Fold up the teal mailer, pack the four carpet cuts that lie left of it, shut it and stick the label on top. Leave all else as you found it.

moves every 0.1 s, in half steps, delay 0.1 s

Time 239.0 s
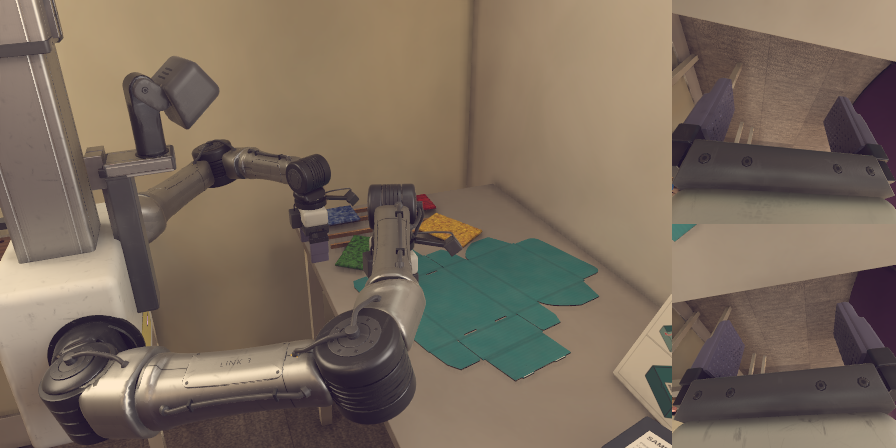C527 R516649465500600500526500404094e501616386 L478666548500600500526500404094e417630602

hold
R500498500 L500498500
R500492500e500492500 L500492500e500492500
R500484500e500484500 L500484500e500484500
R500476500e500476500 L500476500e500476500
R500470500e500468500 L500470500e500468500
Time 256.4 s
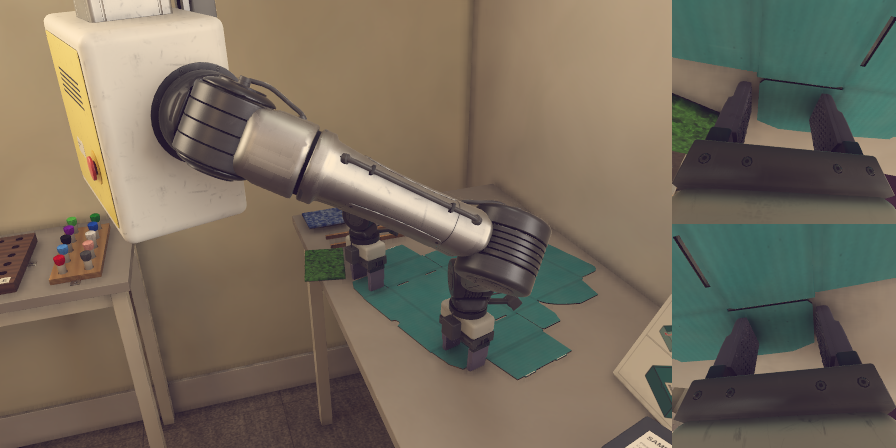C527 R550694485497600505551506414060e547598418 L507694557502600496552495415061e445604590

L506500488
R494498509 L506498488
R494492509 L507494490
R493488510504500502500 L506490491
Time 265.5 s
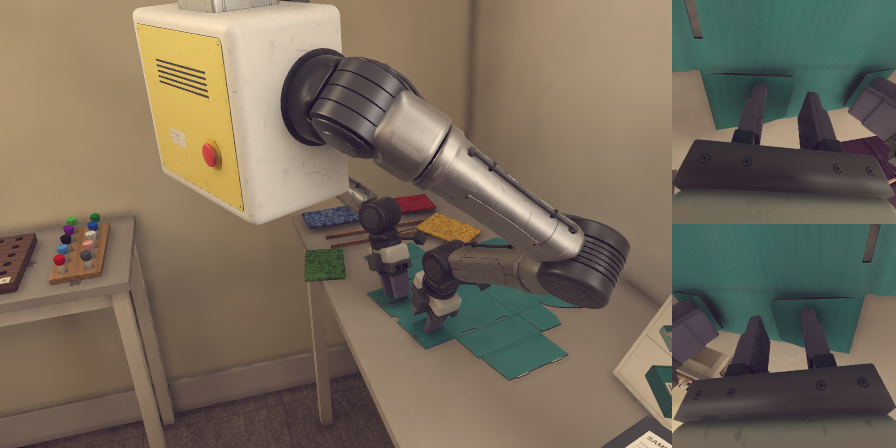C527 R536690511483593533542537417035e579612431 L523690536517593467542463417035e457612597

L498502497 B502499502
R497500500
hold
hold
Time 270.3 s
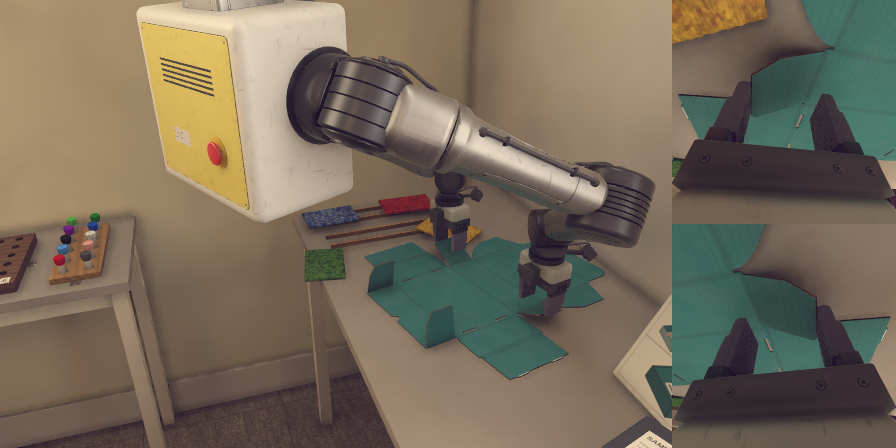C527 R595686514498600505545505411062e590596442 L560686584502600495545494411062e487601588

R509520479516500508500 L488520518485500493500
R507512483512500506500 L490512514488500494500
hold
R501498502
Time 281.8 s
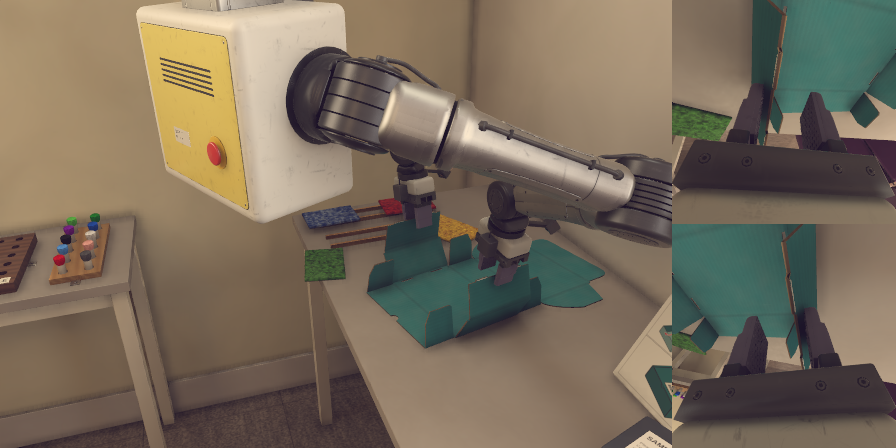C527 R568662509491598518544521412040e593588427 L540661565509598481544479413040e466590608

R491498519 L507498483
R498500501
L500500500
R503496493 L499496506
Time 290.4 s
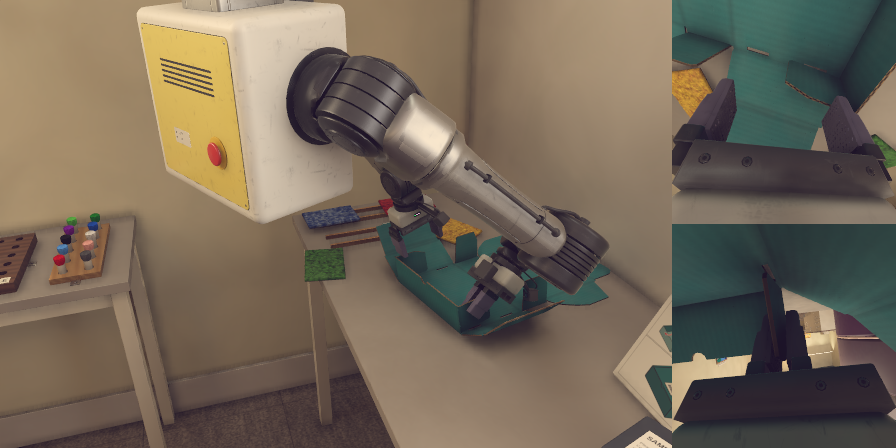C527 R557683505436571469544500410009e577616446 L539673564523597512413526457090e477585605

R499502498
hold
hold
R503496500500500500510
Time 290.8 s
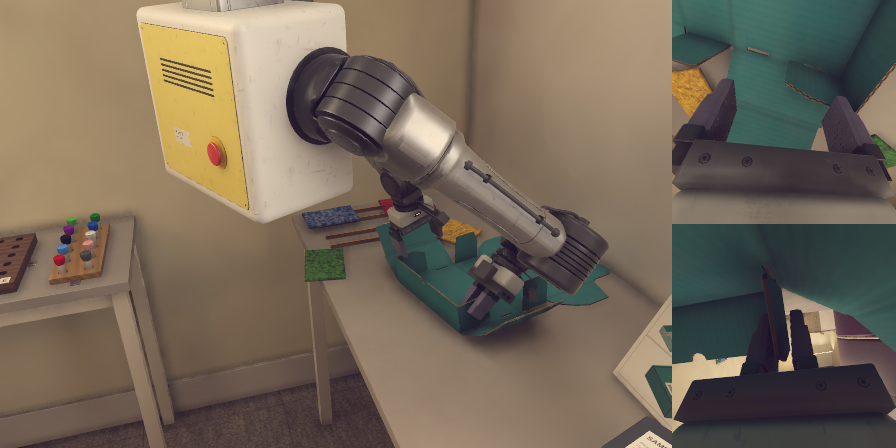C527 R557683505437571469544500410016e577616446 L539673564523597511413526457090e477585605

R519472509
R533450516
R528460512
hold
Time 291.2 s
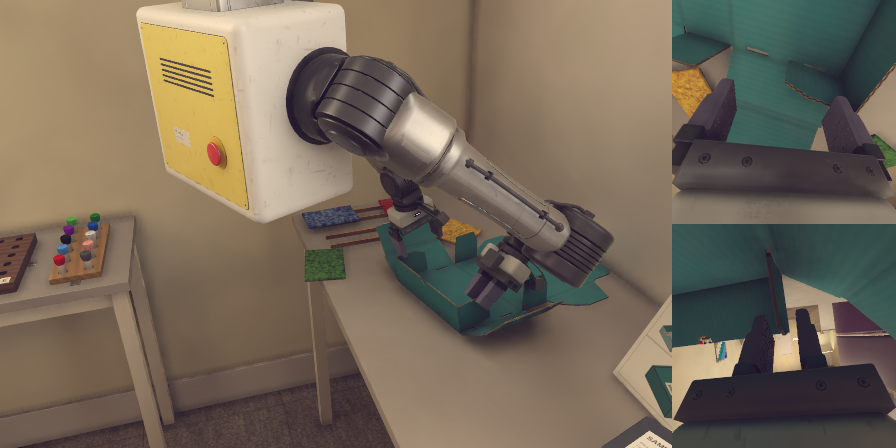C527 R561676507437571469544500410026e579613447 L539673564523597511413526457090e477585605

R499500498
hold
hold
R500500497
R501502494 L503508498 B501500503
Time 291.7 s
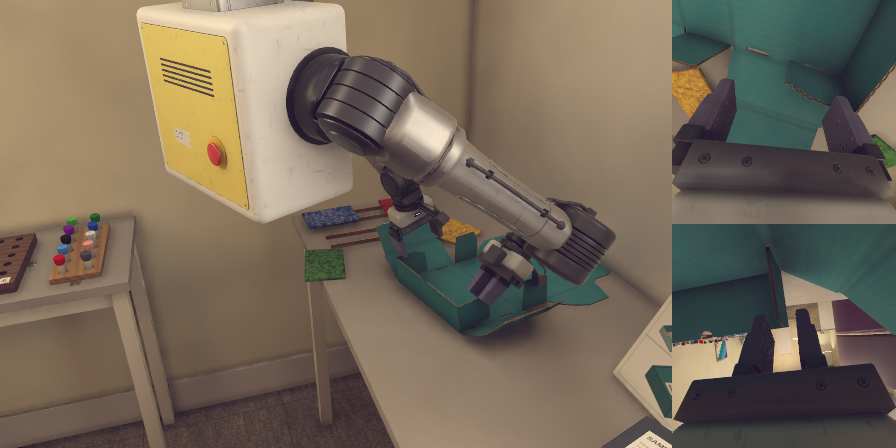C527 R562675507437571469544500410026e580613447 L539673564523597511413526457090e477585605

R500502490500502500500 L505508494502502496500e508500494 B502500506
R501500487500504500500 L507506490502504496500e511502492 B502499509
R499500481500506500500 L509508489503504498500 B502498511
R497500478500506500500 L510508483502506499500 B503499513
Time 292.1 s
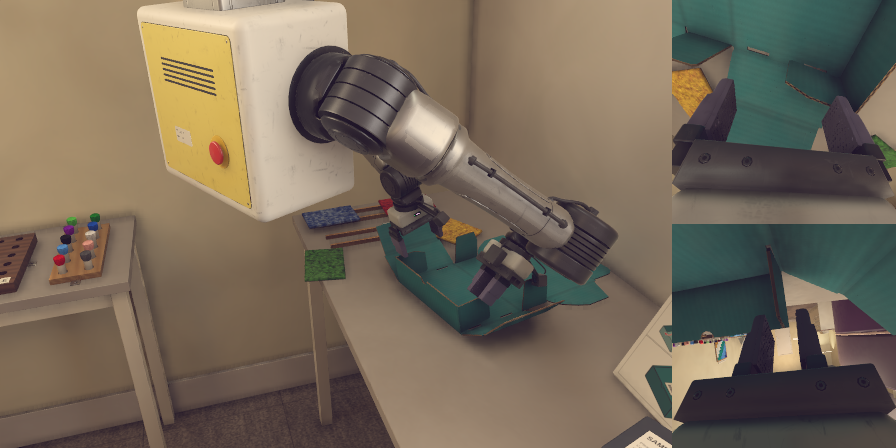C527 R562676508437571469544500410026e581612447 L539673564524596511414526457090e477584604

R499500474500506500500 L512508479500506497500 B504499516
R499500474500506500500e510492469 L513506481502506496500 B504498518
R498500467500508500500 L515506477502508496500 B504497520
R498500467500508500500 L517508476502510496500 B504497521
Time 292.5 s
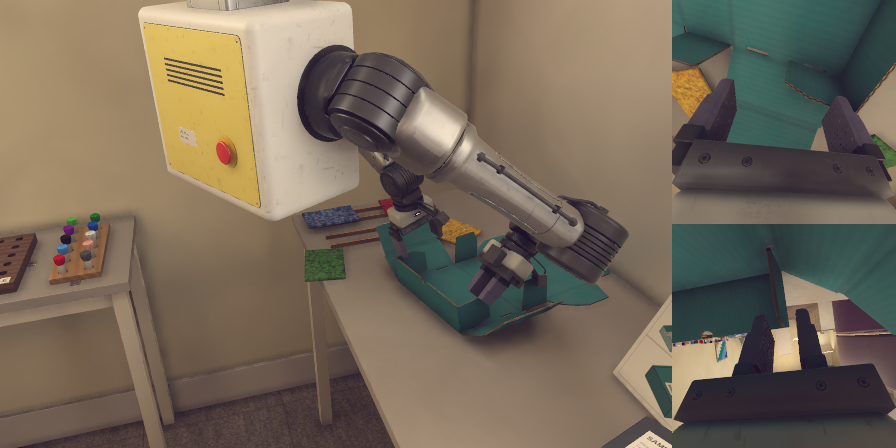C527 R562676507437571469544500410026e585612447 L539673564523597511414526457090e476585603

R498500467500510500500 L517508473500508497500 B505498522
R498500467500510500500 L517508473502508499500 B505498523
R497500465500510500500 L516508474503508498500 B505497524
R498500462500508500500 L516508474502510496500 B505496524
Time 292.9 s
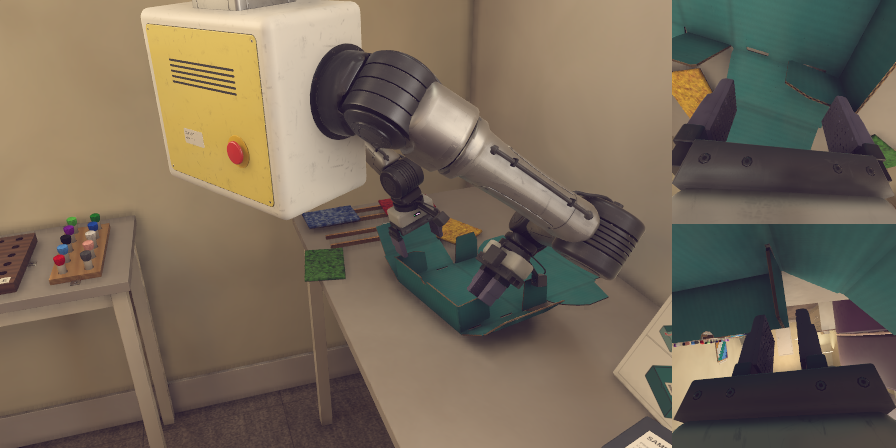C527 R562676508437571469544500410026e590611447 L539673564523597511413526457090e474586602

R497502465500508500500 L516508474500510497500 B505496523
R498500470500510500500 L517508476502508499500 B505497522
R498500470498510501500 L515508477503508498500 B504498521
R497500472500508500500 L515506480502508496500 B504497520
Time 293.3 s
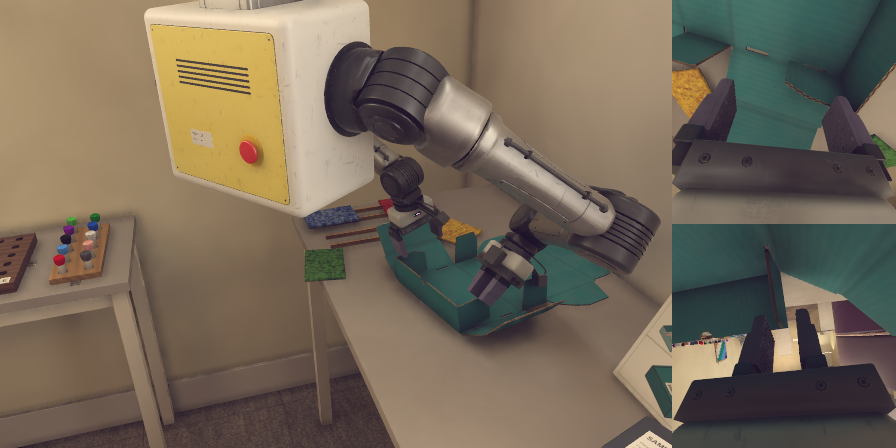C527 R562676507437571469544500410026e596609447 L539673564523597511413526457090e472586600

R499500474500506500500 L512506482502508496500e515502490 B503497518
R499500478500506500500 L511508485502506496500 B503497516
R499500481500506500500 L510508486503506498500 B503498513
R498502484 L506508488 B503499511
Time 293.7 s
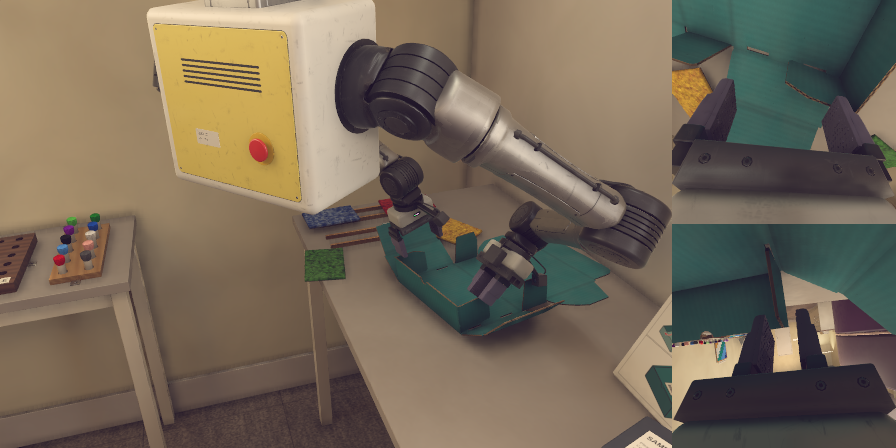C527 R562675507437571469544500410026e600608449 L539673564524596512414526457090e471586599

R499500488500502500500 L505508494502504499500 B501499508
R500500493 L503508498 B500499506
R500500493
L501506502502500496500
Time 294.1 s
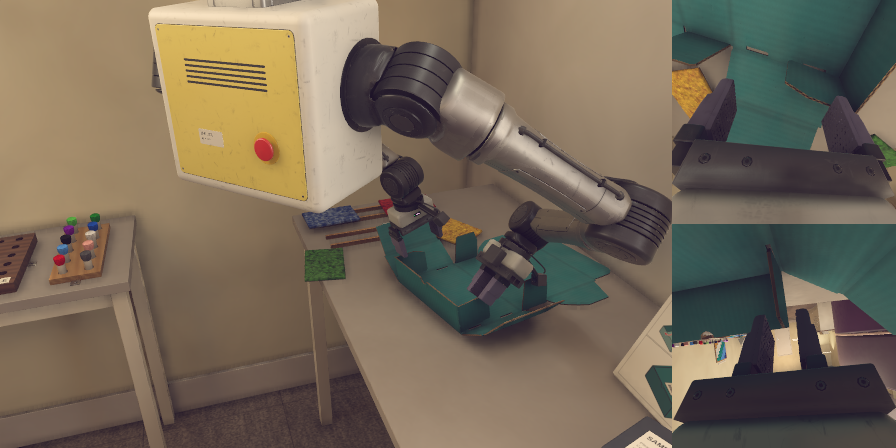C527 R562676507437571468545500411026e602607450 L539673564523597511413526457090e470586598

L500508503
hold
hold
R517476507510488507503 L500500500500500500500
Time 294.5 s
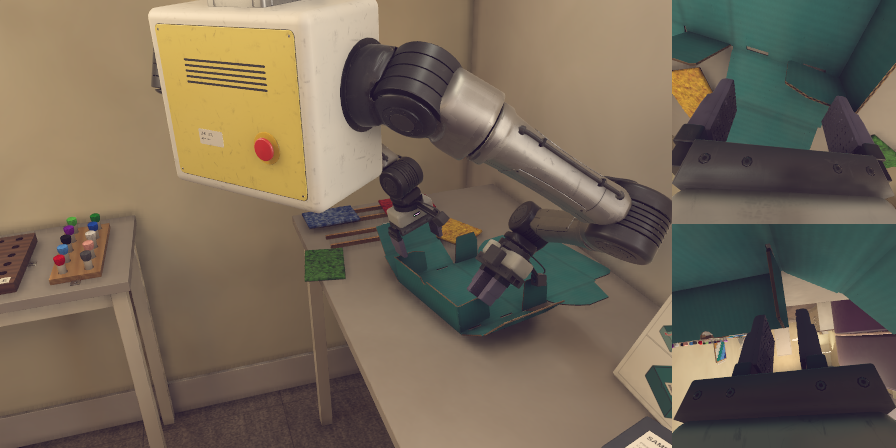C527 R562676508437571468545500411026e602607450 L539673564524597511414526457090e470586598

R535452514522476514504
R543454519534462520500
R539470517545450525500
R529486513551442530500
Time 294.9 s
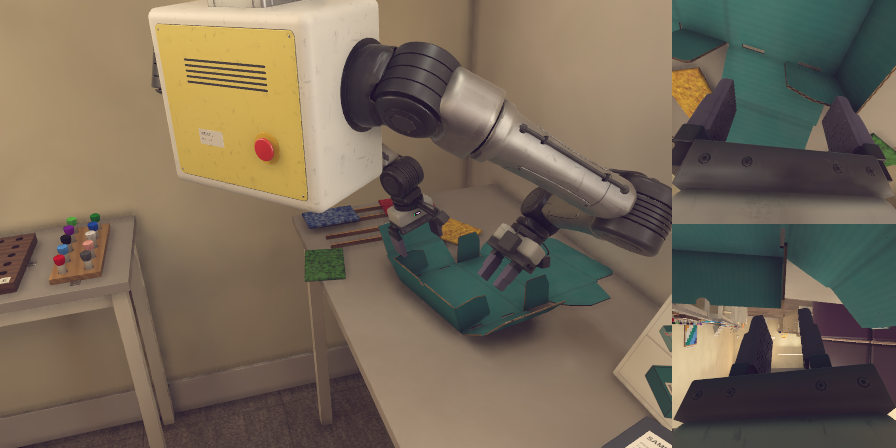C527 R568668510436570468561522424030e604604450 L539673564523597511413525457090e470586598

R529492513555440532500
R529494513558438533500
R531492512559438534500
R531494512559438534500
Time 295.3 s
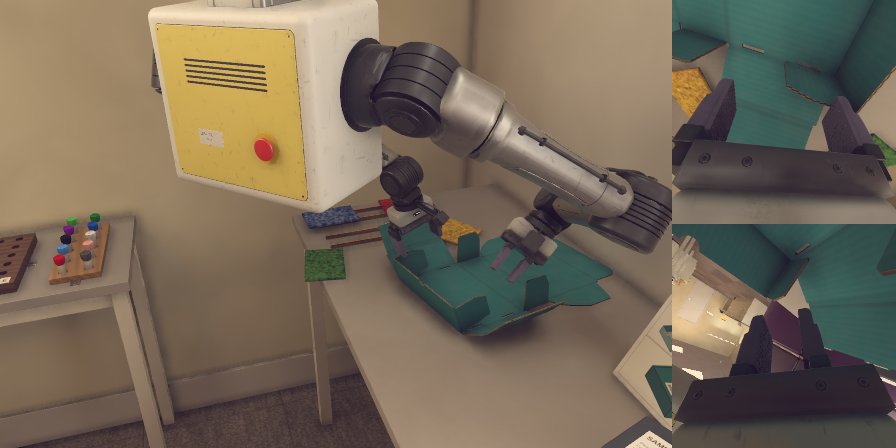C527 R575666513434568467575560473030e604604452 L539673564523597511413526457090e470586598

R531496512560438533500
R530500515560438533500
R530502515560440533500
R532504514562440535500
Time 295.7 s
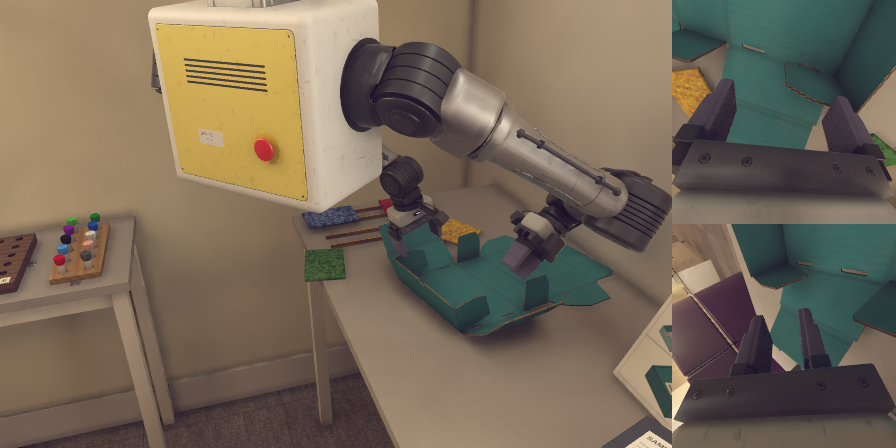C527 R581665516432565466556576535030e603605455 L539673563523597511413526457090e470586598

R532508514562440535500e497502527
R533508516562440535500
R533508516562442535500
R530508515562442535500
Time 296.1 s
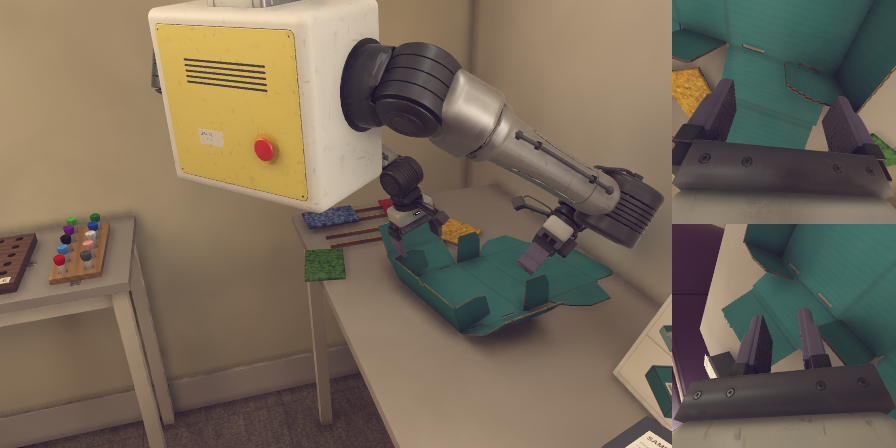C527 R588666519430563466512557581030e602606461 L539673564523597511413526457090e470586598

R532508517564444535500
R533508516564444535500
R532508514559448531500
R519506509537466520500
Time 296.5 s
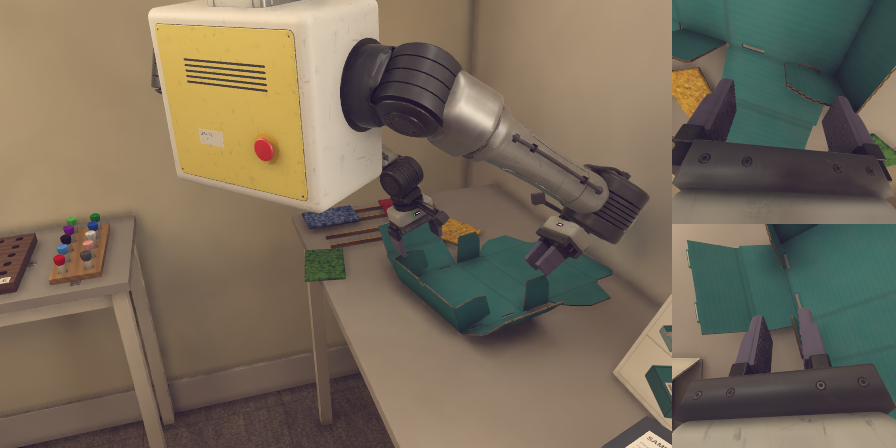C527 R595668523429561465465513593030e600608468 L539673564523597511413526457090e470586598

R507502503513486508500
hold
hold
R516500506502502499500
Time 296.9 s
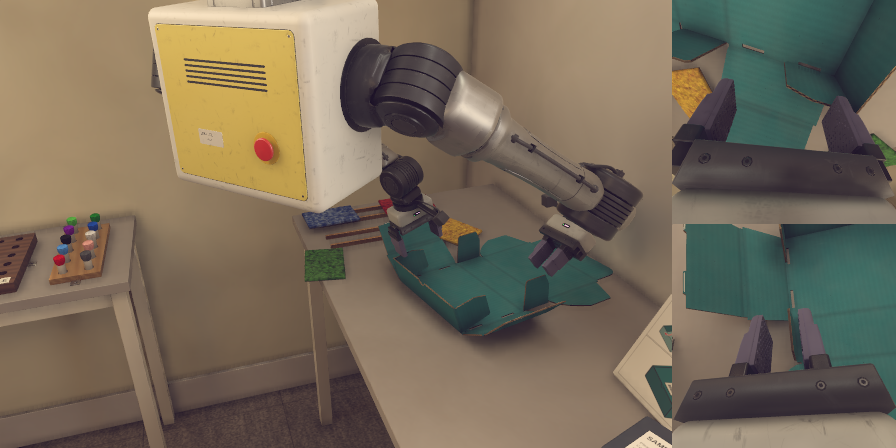C527 R597669523428560464455500589030e599608472 L539673563523597511413526457090e470586598

R531500510500504500500
R526498509500504500500
R510500503
hold
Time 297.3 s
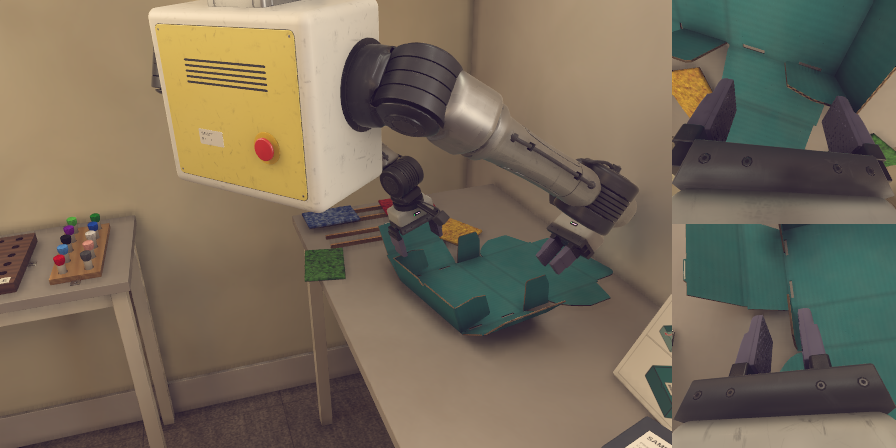C527 R601669525428560466457500590030e599607475 L539672564523597511413526457090e470586598

hold
hold
R498538501
R498574501500500500484
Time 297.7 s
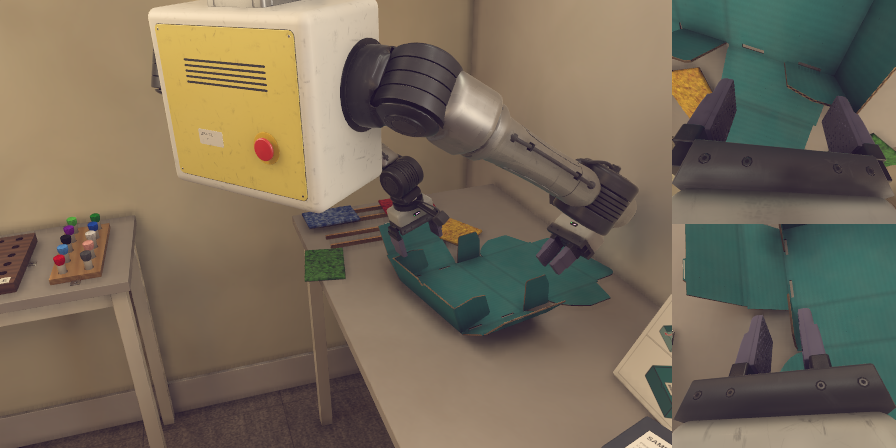C527 R601669525428560466457500590030e599607475 L539673564523597511413526457090e470586598

R495572503
R498548504
R501522502
R501508502
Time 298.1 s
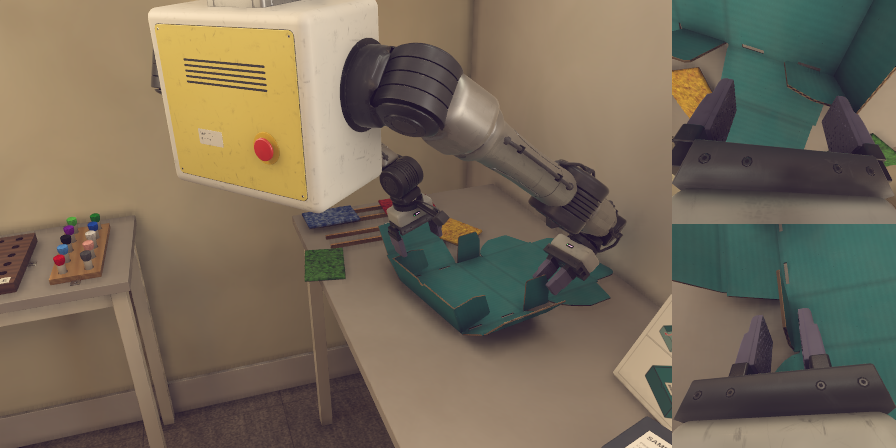C527 R600682525428560466457500590027e592611485 L539673564523597511413526457090e470586598

hold
R500500500500500500486
hold
hold
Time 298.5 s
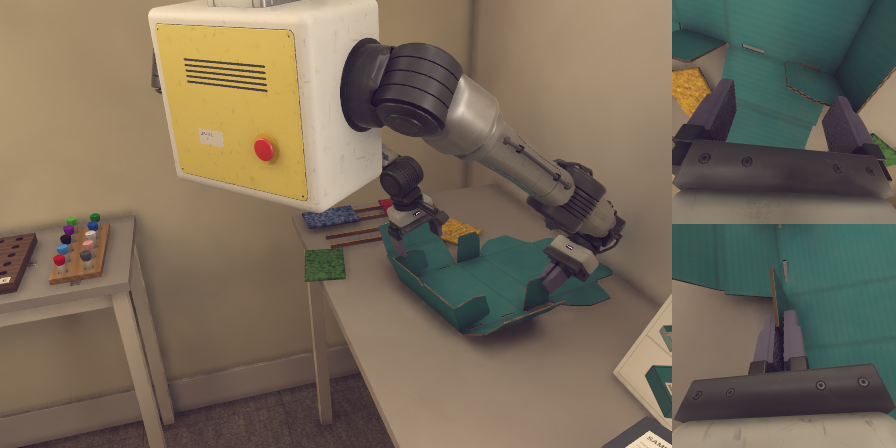C527 R600683526428560466457500590003e591612487 L539672564523597511413525457090e470586598

hold
R502500499500500497500
R499496498505500489500
R495492496509500481500
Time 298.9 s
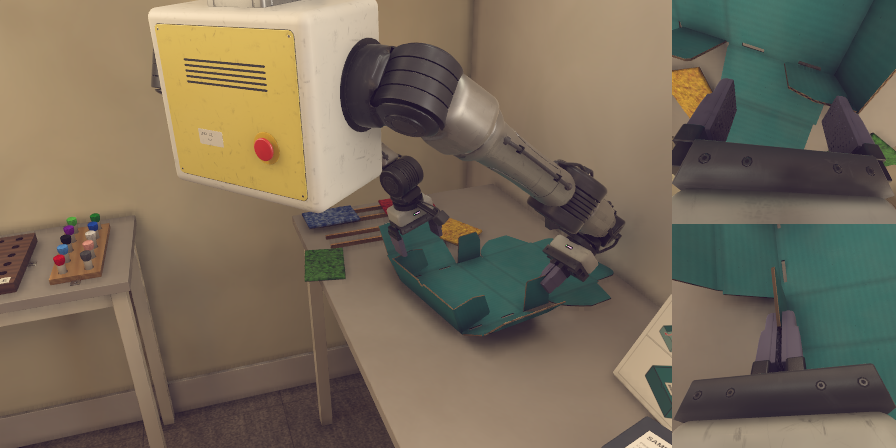C527 R600683526428560466457500590002e592612486 L539672564523597511413525457090e470586598

R491490494511500475500e537488422
R489490495511500475500
R489490495511500475500
R487490495511500475500
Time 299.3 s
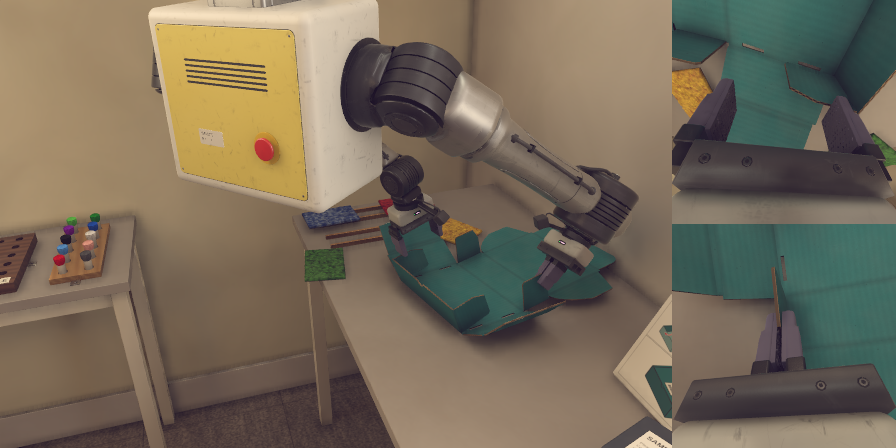C527 R598680525440574471457500590002e598610472 L539672564523597511413526457090e470586598

R487490495513500476500
R485492493513500476500
R485494493513500476500
R485494493513500476500
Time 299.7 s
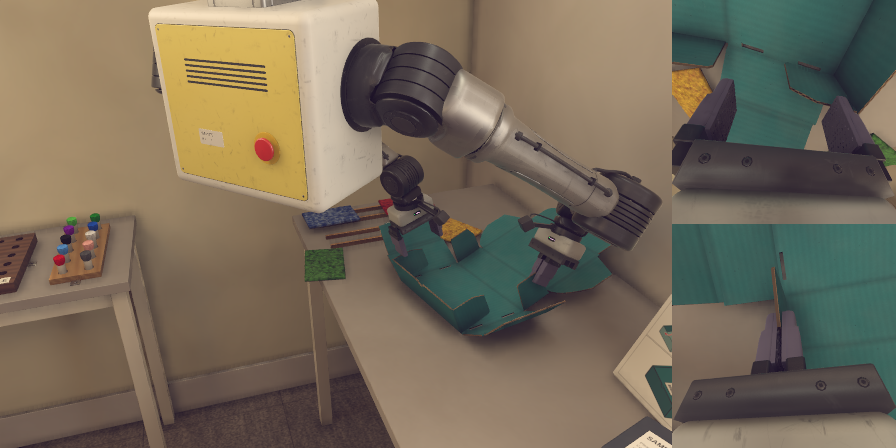C527 R596678523454586478457501590002e602607461 L539672564523597511413525457090e470586598

R485496493513500476500
R484496494513500476500
R484496494513498476500
R484498494513498476500
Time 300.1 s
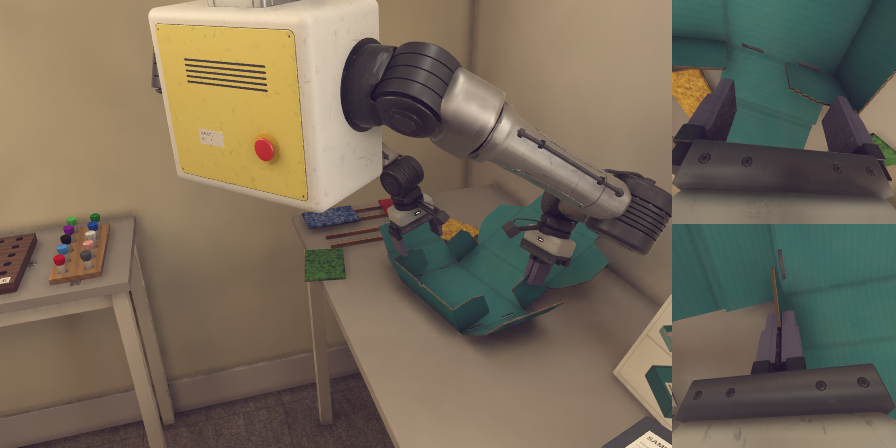C527 R593677522468594485458500591002e603605453 L539672564523597511413525457090e470586598

R484500494511500477500
R484498494511500477500
R484500494513498476500
R485502493513498476500
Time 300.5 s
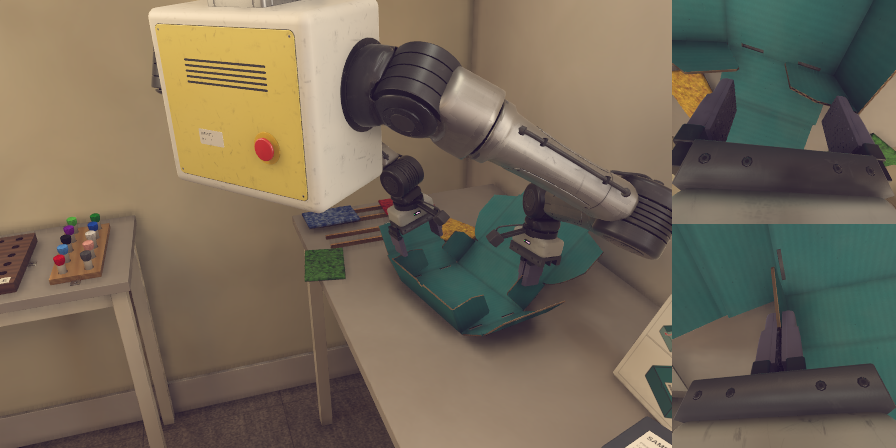C527 R590676521487599494458500591002e604604448 L539672563523597511413525457090e470586598

R484502494511498477500
R484500494511498477500
R483502493511498477500
R484504492511500477500
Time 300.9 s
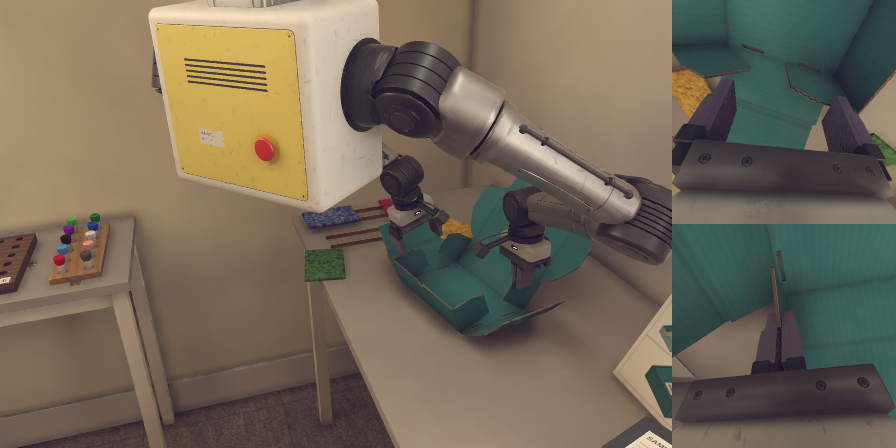C527 R587677519505600502457500590002e604604444 L539672564523597511413525457090e470586598

R485506493511500477500
R485506493513498476500
R485506493511498475500
R485508493510500476500
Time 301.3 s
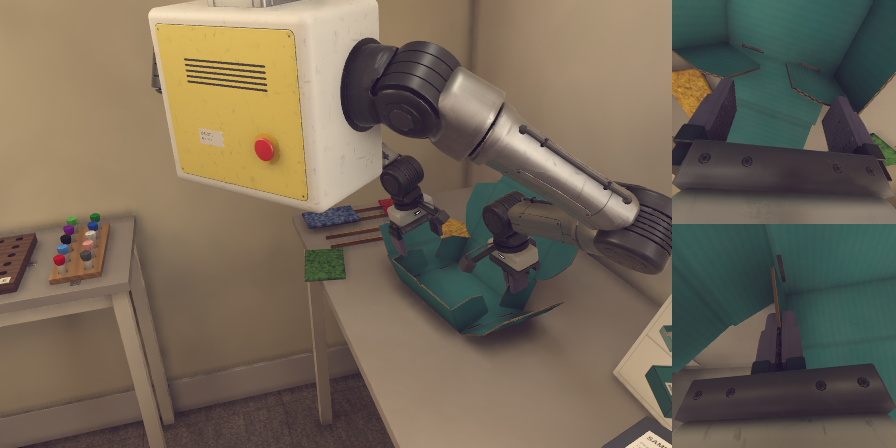C527 R584677518522597511457499590002e602606441 L539672564523597511413525457090e470586598

R487508495511500477500
R487508495511498477500 L502506503
R487508495511498475500 L521512512498502504500
R487510495511498475500 L538518519497504510500
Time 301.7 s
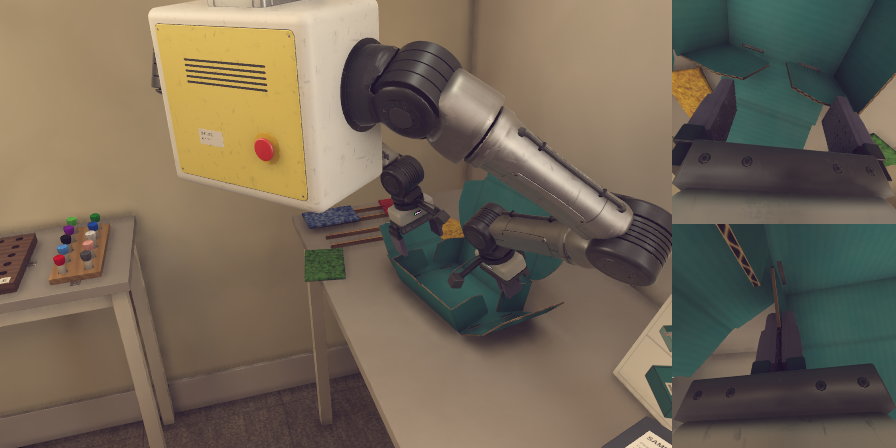C527 R581679517536592517458500591002e599610440 L539672564523597511413525457090e470586598

R489510495511498477500 L532516517
R489510495509500479500 L513512508501502502500
R490506497507500485500 L500514503497500510500
L498518504493500517500
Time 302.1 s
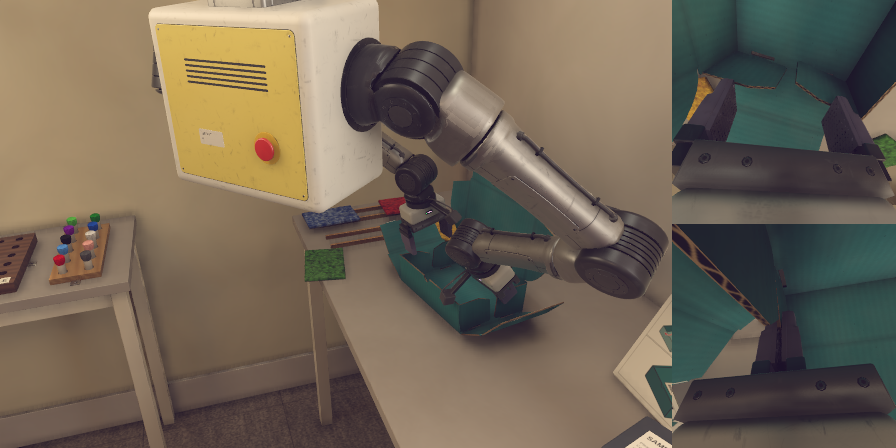C527 R579681515552582524458500591002e595614439 L545674566517598508411518458089e475586595

L500522503489500523500
L500522503489500523500
L498516501495500513500
hold
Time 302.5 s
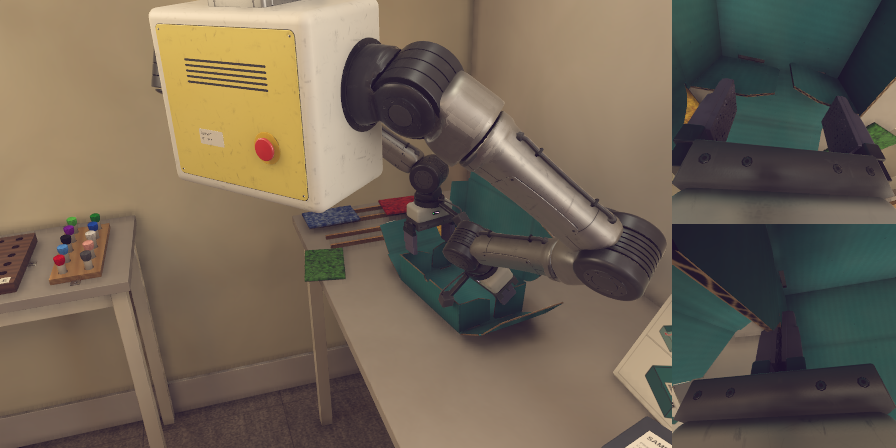C527 R578681515552581525457500590002e595615439 L545676567500600499410500457090e479588592

hold
R499500498502500499510
R499500498502500499507
hold
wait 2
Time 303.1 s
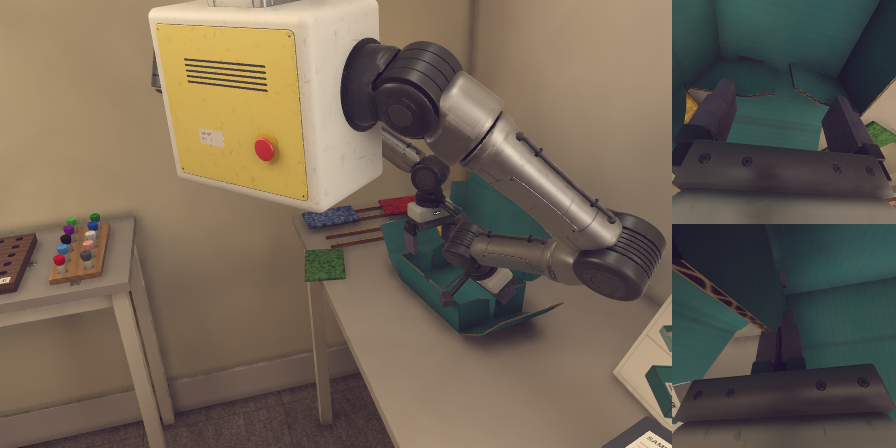C527 R578681515553581525457500590003e595615439 L545676567500600500410500457090e480588591

hold
R499502498500500500507
hold
hold
L494510499
